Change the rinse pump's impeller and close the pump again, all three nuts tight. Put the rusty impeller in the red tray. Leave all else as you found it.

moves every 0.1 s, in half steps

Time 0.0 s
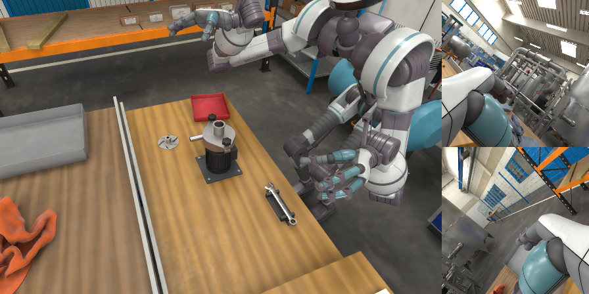C543 R474590493445521419417503556119t521486652i530630654m506630655e500664592 L561627370402517491497533594119t521513652i530370654m506370654e672722433

hold
R500498500t500503501i500497501m500496500 Lt500497501i500503501m500504500
R500496500t500507501i500493501m500493500 L499496499t500493501i500507501m500507500
R500496500t500510501i500490501m500490500 L498496496t500490501i500510501m500510500
Rt500511500i500490500m500489500 Lt500489500i500510500m500511500
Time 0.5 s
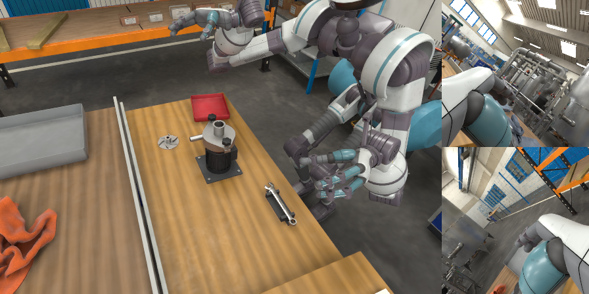C543 R474589493445521419417503556109t521493653i530622655m506623654e500663592 L561627369402517491497533594109t522507653i530378655m506377654e671722433

Rt500510500i500490500m500489500 L500500500t500490500i500510500m500511500
Rt500510500i500490500m500489500 Lt500490500i500510500m500511500
Rt500511500i500489500m500489500 Lt500489500i500511500m500511500
Rt500511500i500490500m500489500 Lt500489500i500510500m500511500
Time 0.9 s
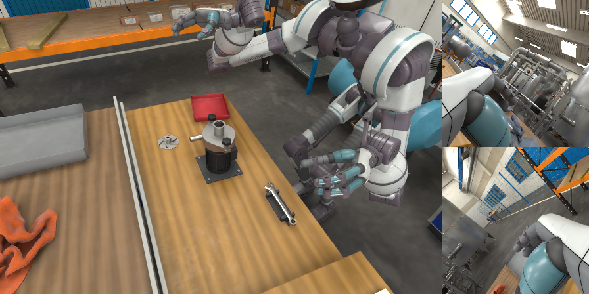C543 R474589493445521419417503556082t522506653i530609655m506609654e500663591 L561627369402517491497533594083t522494653i530391655m506391654e671722433

Rt500512500i500490500m500489500 Lt500488500i500510500m500511500
R501490499t500511500i500490500m500489500e512532451 L500490500t500489500i500510500m500511500e482500511
R503472500t500510500i500489500m500489500e533570382 L501474501t500490500i500511500m500511500e412504556
R503458500t500508500i500495500m500495500e557576338 L501458501t500492500i500505500m500505500e394490566
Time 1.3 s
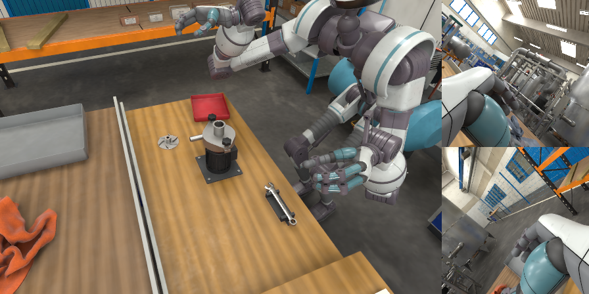C543 R474586493446521419417503556055t521520653i530596655m506595655e503670580 L561624369402517491497533594056t522480653i530404655m506405655e664722437

R499454501t500502500i500495500m500496500e569556328 L500454503500500500500t500498500i500505500m500504500e430470545
R499454501t500502500e577536330 L501454501t500498500e468460520
R501464499t500502500i500495500m500498500e585524340 L503464500t500498500i500504500e482464517
R498482496t500499500i500499500e588522345 L499480499t500501500i500501500e487476515
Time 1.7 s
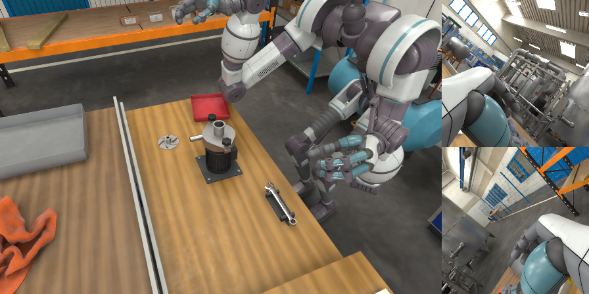C543 R474576493446521418417503555047t521524653i530591655m506592654e518677546 L561615370402517491497533594047t522476653i530409655m506408654e653715443

R496500499t500501500e569520384 Lt500499500i500501500e491492510
Ri500502500e535512440 Li500499500
R499502501
hold
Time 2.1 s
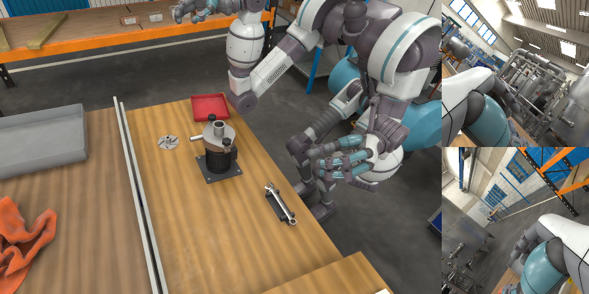C543 R474576493446521419417503556047t522524653i530591655m506591654e527680531 L561614370402517491497533594047t522476653i530409655m506409654e652714445

hold
L501500499 B499502499
B494507495
B488515489
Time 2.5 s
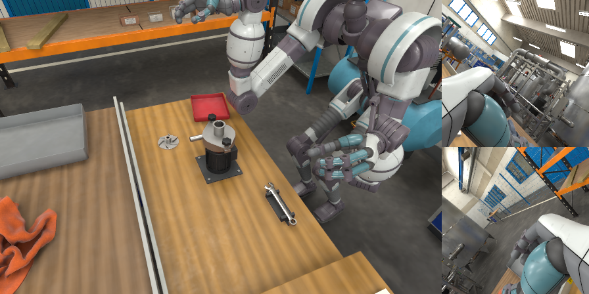C543 R474577493445521419418503557047t522524653i530592655m506591654e528680531 L561614370402517492498533594047t522476653i530409655m506409654e653714444

B482522483
B478528478
B475532476
B474534475
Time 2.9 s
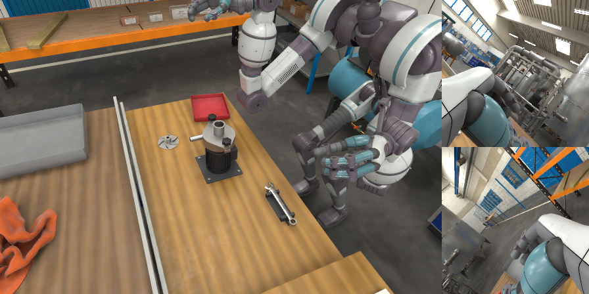C543 R486576499440521422421503561047t522524653i530592655m506591654e541680533 L565614370401517498503533594047t522476653i530409655m506409654e661714439

B475534475
B477531476
B480526480
B485519485
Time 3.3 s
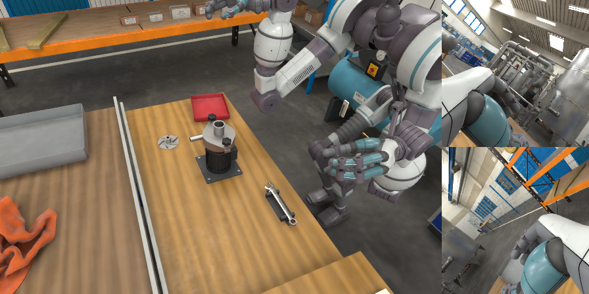C543 R498576503436521426425502566047t522524653i530592655m506591654e556680534 L569614369401517504509533594047t522476653i530409655m506409654e669714432

B491511491
hold
hold
hold
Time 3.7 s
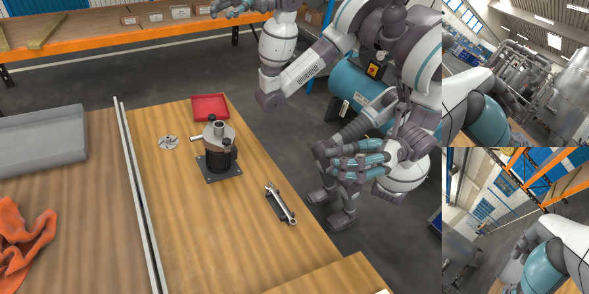C543 R502576505434521428427503568047t522524653i530592655m506591654e560680534 L570614370402517506511533594047t522476653i530409655m506409654e671714430

hold
hold
hold
hold
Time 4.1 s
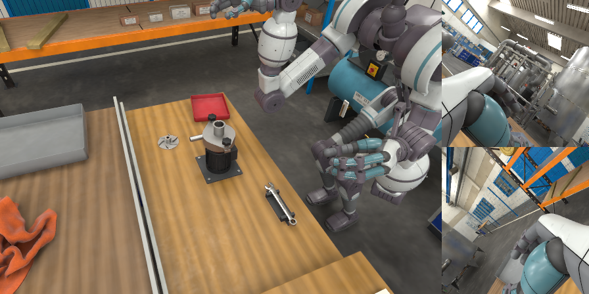C543 R502576505434521428427503568047t522524653i530592655m506591654e560680534 L570614370402517506511533594047t522476653i530409655m506409654e671714430

hold
Re496500510
Re486496539
Re477492565
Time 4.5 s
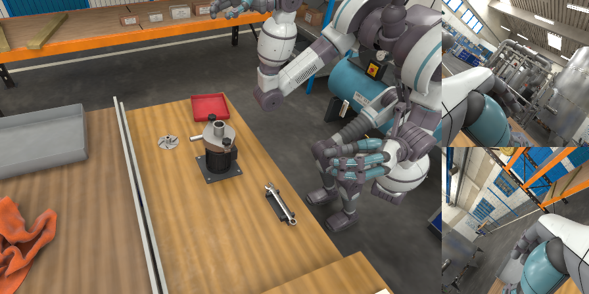C543 R502576504434521428427503568047t522524653i530592655m506591654e558680537 L570614370402517506511533594047t522476653i530409655m506409654e671714430

Re474488576
Re473484578
Re476480578
Re477478576
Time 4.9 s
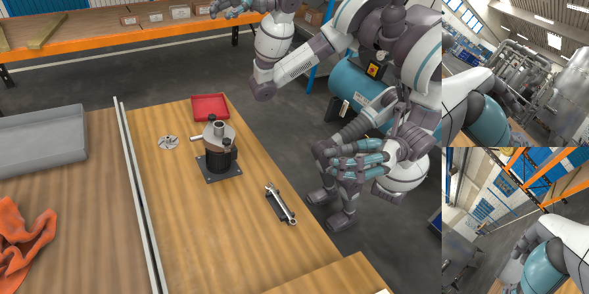C543 R502576505434521428427503568047t522524653i530592655m506591654e553676553 L569614370402517506511533594047t522476653i530409655m506409654e671714430

Re478474575
Re478472575
Re481468575
R500500500e483466573
